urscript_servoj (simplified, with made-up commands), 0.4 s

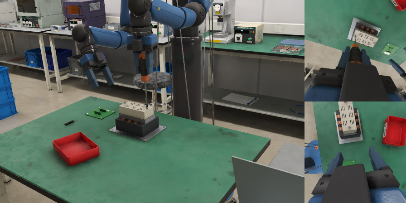R joints 18 5 103 32 -96 -82, 514 -235 163, 32 46 -83, 92 -37 15, 76. L joints -26 41 69 0 -111 14, 593 -37 246, -2 1 -100, -22 -98 0, 31. Torso joints 830. Base. Camera 1668 281 560, -90 -25 -36, -25 97 -5
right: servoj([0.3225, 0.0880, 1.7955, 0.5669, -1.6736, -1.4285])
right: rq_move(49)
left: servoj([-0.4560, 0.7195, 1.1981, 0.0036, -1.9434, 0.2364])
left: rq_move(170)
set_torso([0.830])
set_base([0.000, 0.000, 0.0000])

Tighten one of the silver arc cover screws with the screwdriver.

right: servoj([0.3224, 0.0892, 1.7941, 0.5668, -1.6736, -1.4284])
left: servoj([-0.4626, 0.7103, 1.2111, -0.0158, -1.9354, -0.6594])
left: rq_move(254)
set_base([0.000, 0.000, 0.0001])
